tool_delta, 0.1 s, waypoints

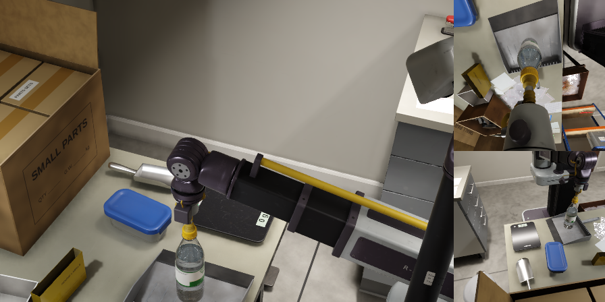R -55 1063 997, 0 100 0, 94 0 -34, 0. Camera 1306, 1 65 76, 100 -2 0

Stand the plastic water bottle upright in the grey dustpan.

R494501518500500500500
